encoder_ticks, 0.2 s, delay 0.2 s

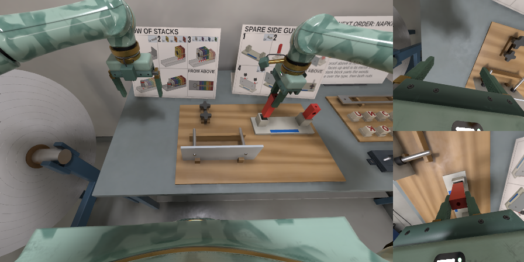R joints 101 51 -99 93 124 -101 -16, 510 -295 1016, 0 0 -100, 100 -2 0, 32. L joints 101 33 -92 89 130 -111 92, 517 167 1058, -1 1 -100, -1 -100 -1, 110. Torso joints 359. Base. Camera 130 -3 1384, 57 -2 -82, -3 -100 0
3192,2625,920,3107,3459,894,1871,32,3198,2425,996,3066,3530,785,3094,110,359,0,0,2048

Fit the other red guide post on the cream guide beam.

3177,2624,920,3102,3443,907,1862,26,3198,2426,996,3066,3530,785,3094,110,359,0,0,2048
